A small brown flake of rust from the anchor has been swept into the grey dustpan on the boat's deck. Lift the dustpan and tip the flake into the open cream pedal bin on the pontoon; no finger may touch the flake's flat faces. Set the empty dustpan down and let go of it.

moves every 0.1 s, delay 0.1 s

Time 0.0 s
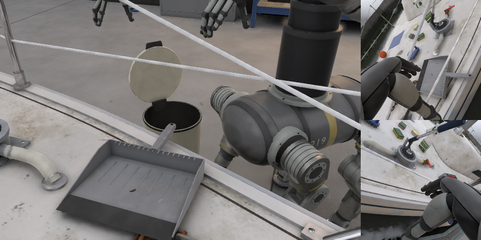C531 R451565503500600500410500457080t513490603i518589604m503590605r489590602l476588586e526531570 L522548426500600500590500543081t513510603i518411604m503411605r489410602l476412586e612543427

hold
R503502498500497503500t500503501i500497501m500496500r500496500l500497501 L500497497501502501500
R508505494500493508500t500507501i500493501m500493500r500493500l500495503 L499492493503505502500
R515509489500488514500t500510501i500490501m500490500r500490500l500493504 L499486488504508504500
R519512485499483518500t500511500i500490500m500489500r500490500l500494503 L499482484506510505500
R523515483499480521500t500506500i500496500m500498500r500494500l501495502 L499478481507512506500
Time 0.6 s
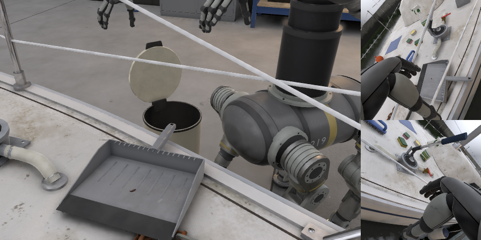C531 R456569499482598498420484442066t513500605i518578606m503579605r490579602l476581590e533532573 L521543421495600506594502534081t513510603i518411604m503411605r489410602l476412586e612541421

R524516482499478523500t500509500i500496500m500497500r500495500l501495502 L498476479507513507500
R525517481499477524500t500502500i500499500m500498500r500499500l500496502 L498476478508513507500
R525517482499477525500t500502500i500496500m500495500r500497500l500497501 L498476478508514507500
R525517482499477525500t500507500m500498500 L497474478508515508500
R524517482499477525500t501519498i500491500m500496500 L497473477509515508500
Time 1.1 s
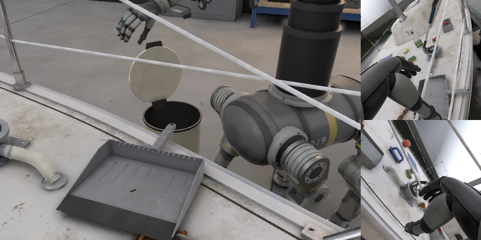C531 R468577489445582482463457417054t513507605i518573606m503575605r490574602l477575592e545532577 L520529410486597522599512510081t513510603i518411604m503411605r489410602l476412586e613535406

R523517482499478523500t500501500i500499500m500499500 L497472475510516508500
R521516484499480521500t500493500i500502500m500499500 L497471473510517508500e488488477
R517513486499483518500 L497470473510517509500e483489479
R513510490499487514500 L497470475510516509500e481489480
R508506493500492509500 L497475479509514507500
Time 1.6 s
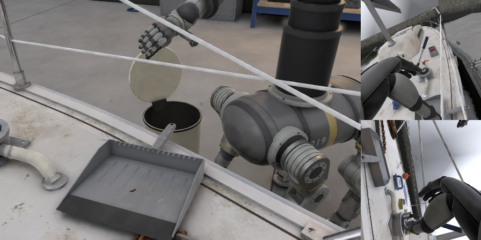C531 R477584480430558459510451413053t513507605i518573606m503573605r490573602l477575592e550535573 L518513397481588543595528484081t513510603i518411604m503411605r489410602l476412586e607528394

Rt500499500 L498481483507511506500
R500500499500499500500 L499488490504507504500
hold
hold
R500500501 L500500500
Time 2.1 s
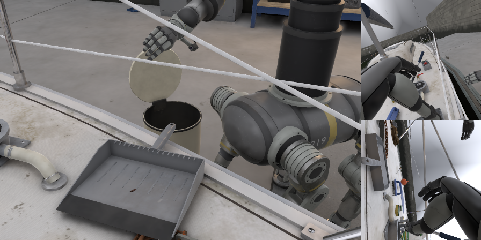C531 R478585480429556457514451414054t513506605i518573606m503573605r490573602l477575592e549535572 L518508392481584551591535476081t513510603i518411604m503411605r489410602l476412586e602526390

hold
hold
hold
L500501500
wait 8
R502503494501497502500
R504507487503493503500
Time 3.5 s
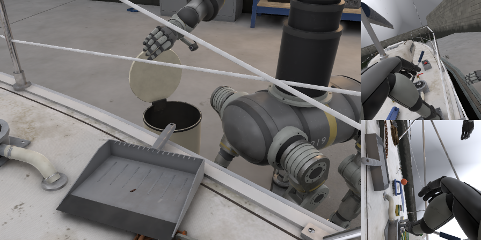C531 R478585479429556457514452414054t513506605i518573606m503573605r490573602l477575592e548536572 L518508392481584551591535476081t513510603i518411604m503411605r489410602l476412586e602526390

R506511480505489505500
R507513475506486506500
R509515472507485506500
R509517470507484506500
R509518468507483506500
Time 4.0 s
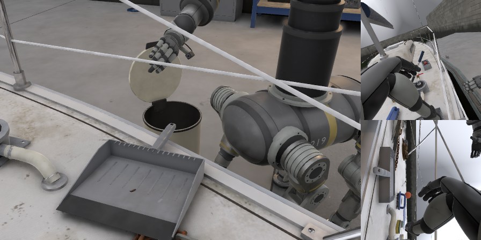C531 R482591467435554447538463415054t513506605i518573606m503573605r490573602l477575592e535536566 L518508392481584551591535476081t513510603i518411604m503411605r489410602l476412586e602526390

R509518467507483507500
R509519466507484507500
R509520465507484506500
R507522465508484506500
R506523465508484506500
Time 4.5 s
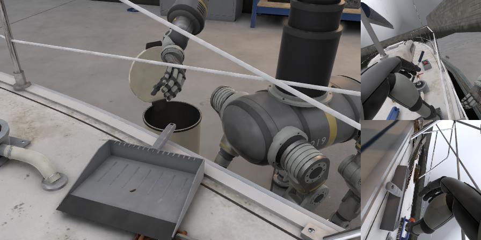C531 R487602448446554436566480428054t513506605i518573606m503573605r490573602l477575592e520537549 L518508392481584551591535476081t513510603i518411604m503411605r489410602l476412586e602526390

R505520469506487505500
R504517474504490504500
R503515480503493503500
R501512484503495502500
R501511487502496501500
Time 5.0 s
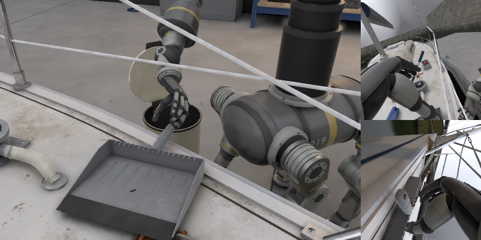C531 R489611434454556431580492441054t513506605i518573606m503573605r490573602l477575592e515537529 L518508392481584551591535476081t513510603i518411604m503411605r489410602l476412586e602526390

R500509489501497501500
R499509490
R498508491501499500500
R499507493
R500506495
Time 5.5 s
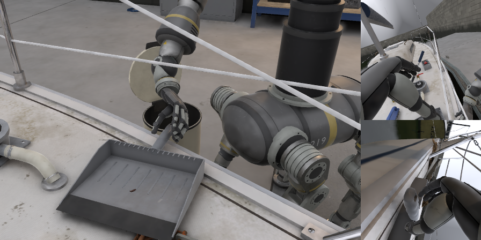C531 R489616428457557430583494444054t513506605i518573606m503573605r490573602l477575592e517536517 L518508392481584551591535476081t513510603i518411604m503411605r489410602l476412586e602526390

R503503496
R506501497
R509501499
R512500499
R515500499
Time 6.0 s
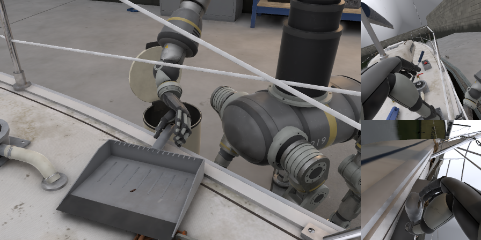C531 R492617427457557430583494444054t513506604i518573606m503573605r490573602l477575592e518537516 L518508392481584551591535476081t513510603i518411604m503411605r489410602l476412586e602526390

R518500500
R519500500
R519500500
R519500498
R517500498
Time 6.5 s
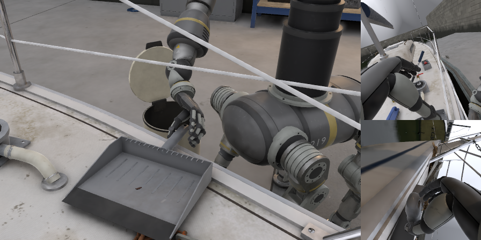C531 R502618427457557430583494444055t513505604i518573606m503573605r490573602l477575592e522539522 L518508392481584551591535476081t513510603i518411604m503411605r489410602l476412586e602526390

R513500498
R509500499
R505500500
Rt500501500
hold
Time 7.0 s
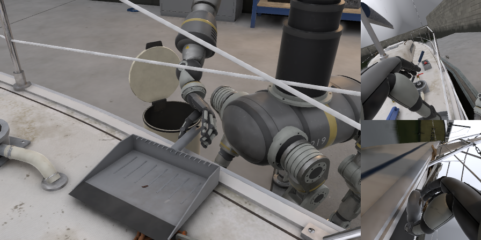C531 R507617426457557430583494444055t513505604i518573606m503573605r490573602l477575592e524540523 L518508392481584551591535476081t513510603i518411604m503411605r489410602l476412586e602526390

hold
hold
hold
R493503499t500503500i500498500m500497500r500497500l500496500
R487506497t500505500i500496500m500495500r500495500l500495500
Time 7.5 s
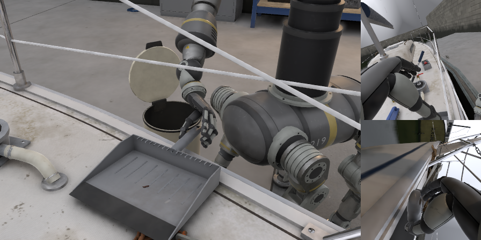C531 R506618426457557430583494444053t513506604i518573606m503572605r490573602l477574592e524540522 L518508392481584551591535476081t513510603i518411604m503411605r489410602l476412586e602526390

R485508494t500505500m500495500r500495500l500495500
R488509493t500505500i500496500m500495500r500495500l500495500
R492507494t500504500i500496500m500495500r500495500l500495500
R496504496t500504500i500495500m500495500r500495500l500495500
Rt500504500i500495500m500495500r500495500l500495500
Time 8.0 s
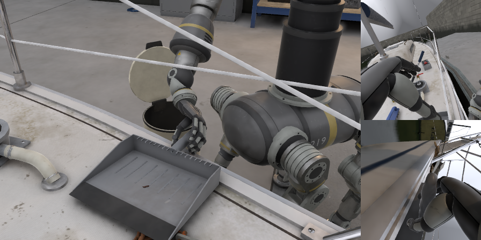C531 R500622423457557430583494444039t513513604i518566606m503564605r490565602l477565592e524537510 L518508392481584551591535476081t513510603i518411604m503411605r489410602l476412586e602526390

Rt500504500i500494500m500495500r500495500l500495500
Rt500504500i500494500m500495500r500495500l500495500
Rt500504500i500494500m500495500r500495500l500495500
Rt500504500i500494500m500495500r500495500l500495500
Rt500504500i500494500m500495500r500495500l500495500
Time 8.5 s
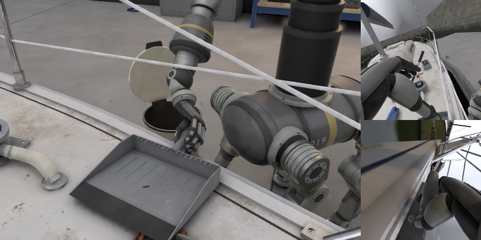C531 R500622423457557430583494444025t513519605i518557606m504557605r490557602l477557592e524537509 L518508392481584551591535476081t513510603i518411604m503411605r489410602l476412586e602526390

Rt500505500i500494500m500495500r500499500l500495500
Rt500505500i500494500m500494500l500495500
Rt499500500i500493500m500499500l500495500
Ri500493500m500500499l500495500
Ri500493500l500495500
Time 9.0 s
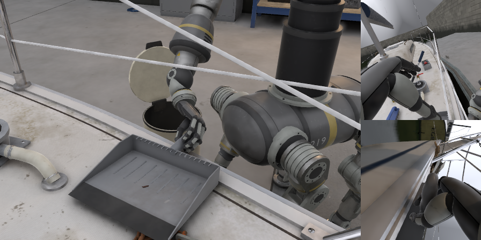C531 R500622423457557430583494444016t513522605i518547606m503554606r490556602l476549592e524537509 L518508392481584551591535476081t513510603i518411604m503411605r489410602l476412586e602526390

Rt501508498i500496498m500496498r500499500l500496500
Rt502520494i499491495m500492498r500497499
Rt504529488i499486492m500490496r500496499
R500500499t502525490i499489495m500490496r500496499
R500500499500500500500t499513495i499496498m501490496
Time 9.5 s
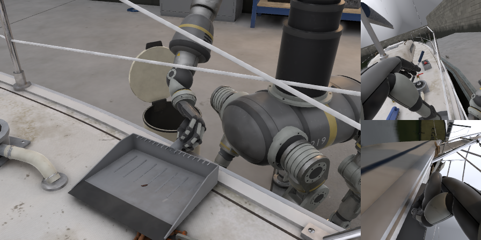C531 R500622423457557430583494444002t515531602i518540603m503552605r489554602l476545592e524537509 L518508392481584551591535476081t513510603i518411604m503411605r489410602l476412586e602526390

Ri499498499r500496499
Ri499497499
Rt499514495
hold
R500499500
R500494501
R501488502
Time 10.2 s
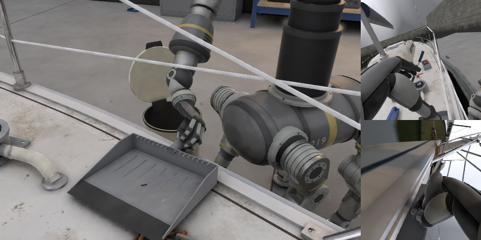C531 R500621423457557430583494444004t515530603i517541603m504552605r489553602l476545592e523537511 L518508392481584551591535476081t513510603i518411604m503411605r489410602l476412586e602526390

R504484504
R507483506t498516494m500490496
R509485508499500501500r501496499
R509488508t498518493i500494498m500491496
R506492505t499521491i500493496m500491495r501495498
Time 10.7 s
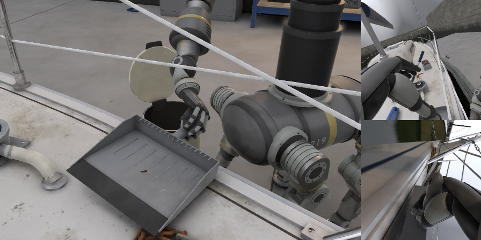C531 R504614426457558430583494444001t514531602i517540603m503549604r490553602l476545592e520538526 L518508392481584551591535476081t513510603i518411604m503411605r489410602l476412586e602526390

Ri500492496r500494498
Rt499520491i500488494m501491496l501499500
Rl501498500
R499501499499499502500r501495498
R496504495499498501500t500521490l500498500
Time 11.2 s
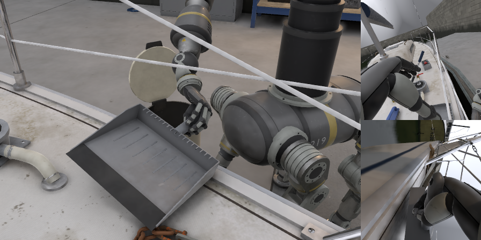C531 R504613427457557430583494445000t513532602i516540603m505547604r489552602l477544592e519538527 L518508392481584551591535476081t513510603i518411604m503411605r489410602l476412586e602526390

R492508491500496500500r501495498 L500500500
R491513490500496500500i501488494
R494517493500497500500
R497518497t500521491l502499499
R499516498m499494497l505499499
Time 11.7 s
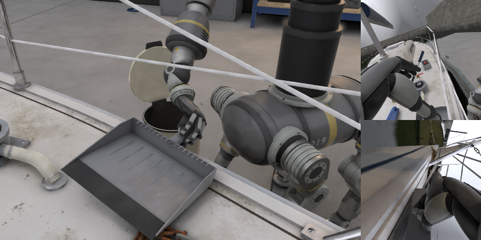C531 R501620423462557428586493449000t514533602i516540603m505544603r490550601l473543592e522536510 L518508392481584551591535476081t513510603i518411604m503411605r489410602l476412586e602526390

R500510499500500501500i500487493l507499499
R500504500501500500500t498521490m500496498r500497499l509499500
hold
Rm500496498l510500499
Rt498516493i499490495m500497498r500498499l506500500
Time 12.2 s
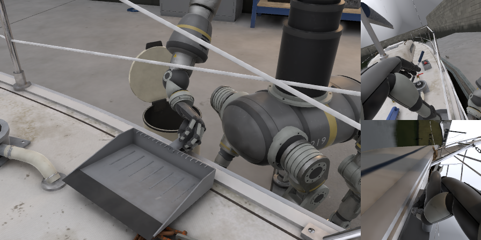C531 R501622423463558428586492449000t515532603i518540604m504545604r490550601l473543592e523534502 L518508392481584551591535476081t513510603i518411604m503411605r489410602l476412586e602526390

Rt498506498i499497498m500499499r500499500l502500500
R499501500500500502500t499500500i501500500m500500499r500501500l499500500
Rt499500500i501500500m500501500
R499499498500501501500t499500500i500501500m500501500r500501500l500501500
R500498499500502501500t499500500i500501500m500501500r500501500l501502500
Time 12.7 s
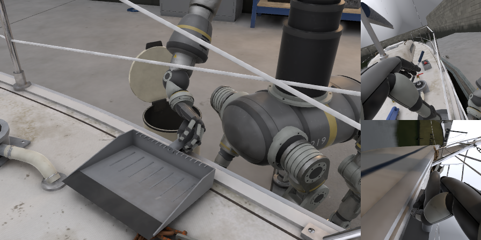C531 R501623423462558428585493448002t516530604i517542604m504547604r490552601l473543592e523534502 L518508392481584551591535476081t513510603i518411604m503411605r489410602l476412586e602526390

R500498500499503501500t499498499i501503499m500502499r500503500l501503500e498504514
R499498500499504501500t498493500i501511501m500507500r500508500l502509500e498504513
R499498499499506501500t497487500i501517501m499510500r500511500l502514500
R500499500499506501500t497483500i500517501m499512499r500511501l502515500
R500498501500506501500t498489501m499510501r500508501l501511500
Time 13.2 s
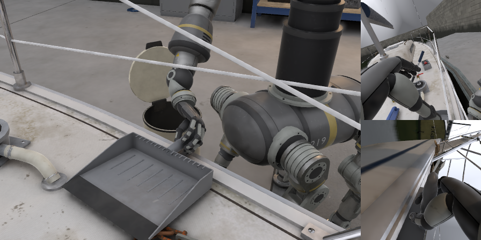C531 R500622422455557431581493442028t513518604i518558605m504558604r490563602l475557592e523537509 L518508392481584551591535476081t513510603i518411604m503411605r489410602l476412586e602526390

R499498500500504501500t499497501i499505501m500505501r500503500l501508500
R500500500500502500500t500502501l501504500
R499500500500501500500r500498500
Rr500498500l501501500
hold
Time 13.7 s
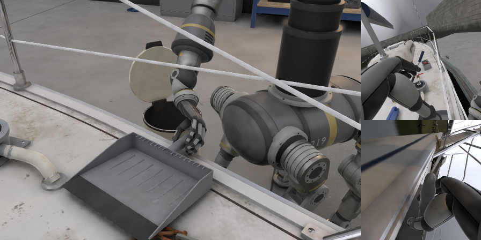C531 R500621423452557433578494438036t513515605i517563606m504563605r490565602l476565592e524538512 L518508392481584551591535476081t513510603i518411604m503411605r489410602l476412586e602526390

hold
R499500499499501501500t500503500i500497500m500499500r500499500l500499500
R498501498499502501500t500506500i500493500m500495500r500496500l500496500
R498501498500502501500r500496500
R498501498500502501500t500506500i500493500m500495500r500496500l500496500
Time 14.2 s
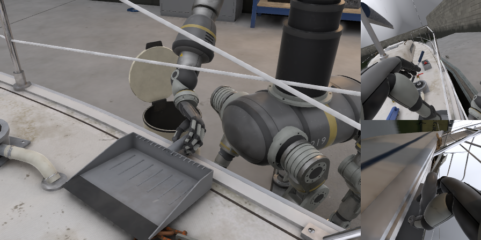C531 R499622422450556434577494436026t513519605i517557606m504559605r490561602l477562592e525538510 L518508392481584551591535476081t513510603i518411604m503411605r489410602l476412586e602526390

Rt500505500i500493500m500495500r500496500l500496500
Rt500505499i500493499m500495500r500496500l500495500
Rt500505499i500493499m500495500r500496500l500495500
Rt500505500i500494500m499500500r500496500l500495500
Rt500499500r500496500l500494500
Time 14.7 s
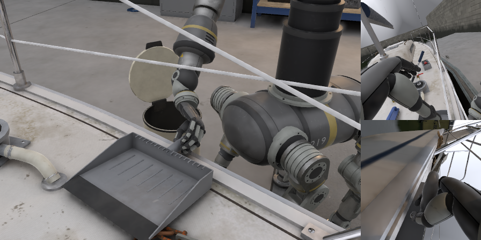C531 R499622422449556435576495436013t513526604i517547605m504555606r490556602l476555592e525538510 L518508392481584551591535476081t513510603i518411604m503411605r489410602l476412586e602526390

Ri500496500r500501500l500494500
Rt501511496i500494497m500495498r500499500l501493500
Rt502524491i499489494m501492497r500498499
Rt503531486i499486492m501491497r500496499
Rt502525489i499489495m501490497r500495499
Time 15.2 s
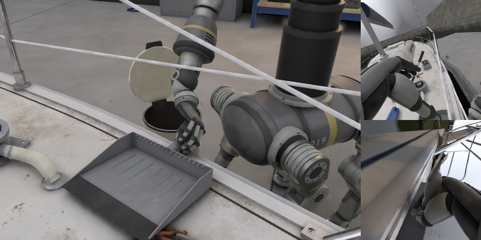C531 R499622422449556435576495436003t515532602i517541603m503554605r490555602l477547592e525538510 L518508392481584551591535476081t513510603i518411604m503411605r489410602l476412586e602526390

Rt499515494i500495498m500492497r500496499
Rt499513495
Rm500493497
R500499500t499515494i500496498
hold
hold
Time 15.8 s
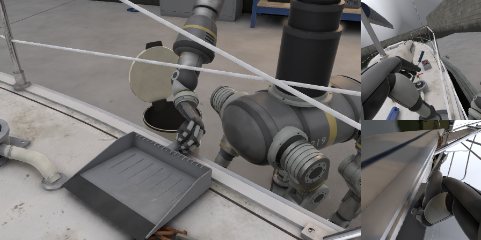C531 R499622422449556435576495436004t515531603i517541603m503553605r489554602l477546592e525538510 L518508392481584551591535476081t513510603i518411604m503411605r489410602l476412586e602526390

R500494500
R500489501
R502485502
R504483503t497515494i500497499r501496499
R506484504t498518493i500495499m500492497
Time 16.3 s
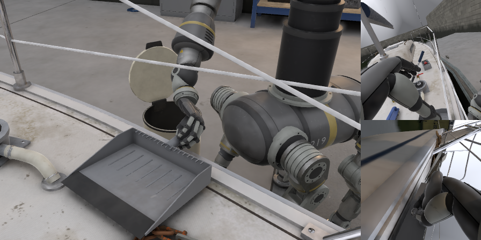C531 R499617422449557435576495436004t515531603i517542603m503553605r489554602l477546592e522539519 L518508392481584551591535476081t513510603i518411604m503411605r489410602l476412586e602526390

R506487505t498520491i500494498m501491496r500495498
R505492504t499523489i499492496m501490496r500495498
hold
Rt498522490i499493497
hold
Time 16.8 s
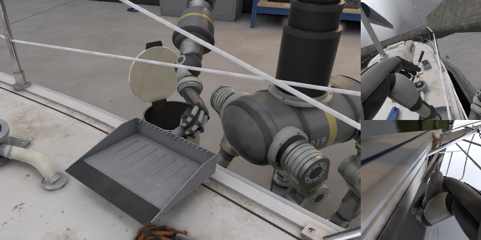C531 R501613424449557435576495436003t515532603i517541603m504553605r490554602l477546592e520539525 L518508392481584551591535476081t513510603i518411604m503411605r489410602l476412586e602526390

R500498500498500501500
R503494503496499497500
R506489506495499492500e492497512
R510484512493499487500e490496520
R513481516492499485500e495498525
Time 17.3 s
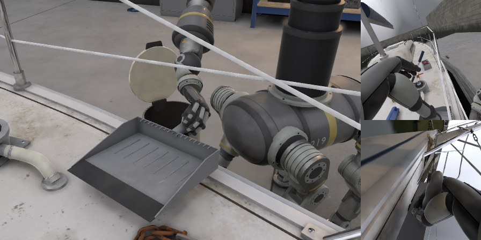C531 R503610426454557432576485437003t514531603i517541603m504553605r490554602l477546592e517538530 L518508392481584551591535476081t513510603i518411604m503411605r489410602l476412586e602526390

R517482520492499484500e502500529
R517483521493499485500e504501528
R516488520494500490500
R514492518496500495500
R511496514t498522490i499494497m500490495
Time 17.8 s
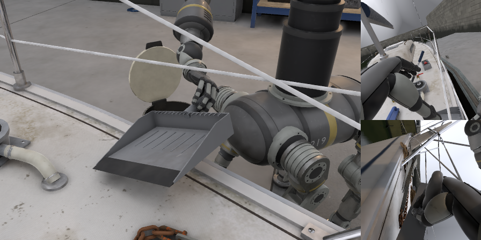C531 R512602436470559425570460440003t514531603i517541603m504553605r490554602l477546592e519538544 L518508392481584551591535476081t513510603i518411604m503411605r489410602l476412586e602526390

R507498510499500500500
hold
R501500502
hold
hold
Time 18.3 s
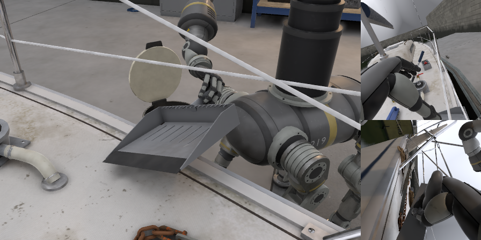C531 R515602439470559425569459440003t514531603i517541603m504553604r490554601l477546592e520537547 L518508392481584551591535476081t513510603i518411604m503411605r489410602l476412586e602526390

R497496502500502504500
R493493505502503507500
R489490508505505511500t497521490i500494498r501494498
R487487510506507513500
R485485513507510513500
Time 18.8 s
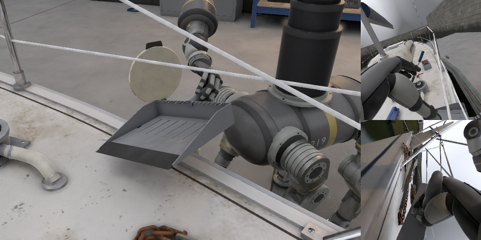C531 R511599442460559430570471435003t514531603i517541604m504553604r490554601l477546592e519536553 L518508392481584551591535476081t513510603i518411604m503411605r489410602l476412586e602526390

R484484515508511513500
R482482516508513512500
R481482516507515509500
R482485516505517505500
R484489515502518502500
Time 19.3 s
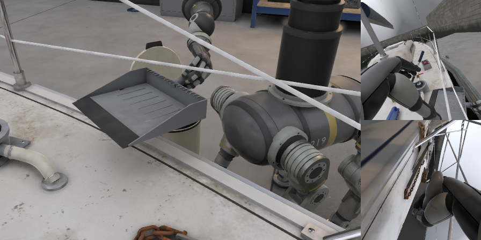C531 R501590451435559452555494417003t513531603i517541604m504553604r490554601l477546592e521533562 L518508392481584551591535476081t513510603i518411604m503411605r489410602l476412586e602526390

R486495514501519499500
R486499512501520498500
R487502510500519498500
R488504509500519498500
R488505509500519498500e523510490
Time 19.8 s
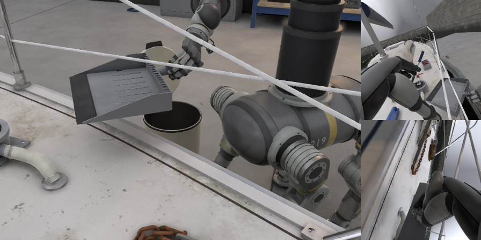C531 R493589458425562478523494403003t513531603i517541604m504553604r490554601l477546592e536538562 L518508392481584551591535476081t513510603i518411604m503411605r489410602l476412586e602526390

R488505509500519498500e521509488
R488505509500519498500e523509486
R489505509500519497500e524508483
R488505508500519497500e522508481
R488506508499519498500
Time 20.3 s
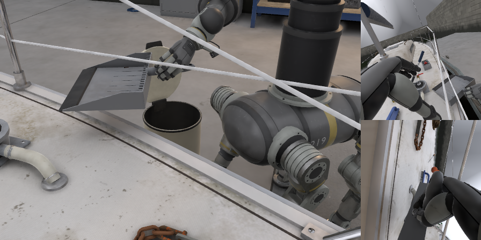C531 R486592464426568505488495401003t513531603i517541604m504553604r490554601l477546592e546542555 L518508392481584551591535476081t513510603i518411604m503411605r489410602l476412586e602526390

R489506508499519498500t498521491i500495498m500489495
R489506508499519497500
R489506508499519497500e506504480
R489507508499519498500e495502484
R488506508499519498500e487501487
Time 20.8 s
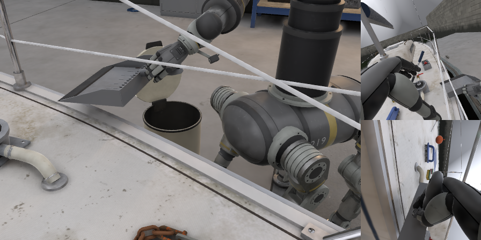C531 R480597469437573528454495411003t513531603i518541604m503553604r490554601l477546592e551545545 L518508392481584551591535476081t513510603i518411604m503411605r489410602l476412586e602526390

R488506508498519498500e483501488
R489507508498519498500e481501489
R489507507498518498500e481500488
R488506508498518498500e488500484
R489506507498519498500e495501480
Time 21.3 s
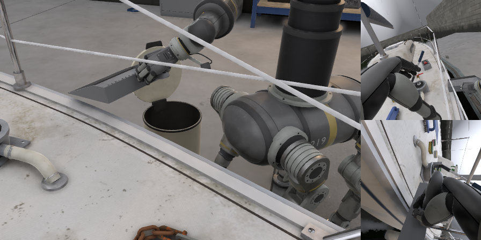C531 R475601474454577544426494433003t513531603i518541604m503553604r490554601l477546592e543545539 L517508392481584551591535476081t513510603i518411604m503411605r489410602l476412586e602526390

R489507507498519498500
R489507507498519499500
R488507507497519499500i500496498r500493497
R489507507497519499500
R489507507498518499500
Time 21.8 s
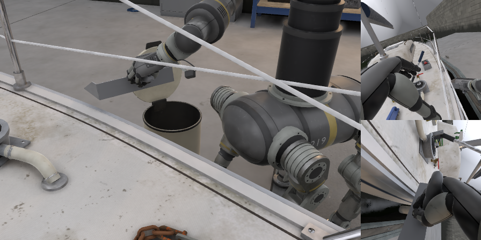C531 R469605478475582552407495463003t513531603i518541603m503553604r490554601l477546592e541545527 L518508392481584551591535476081t513510603i518411604m503411605r489410602l476412586e602526390

R489507507498518499500i499498499
R490506506497517499500
R491505505498515500500
R493504504499512500500i500497499
R495503503499508500500t498520491m501489494e488496492
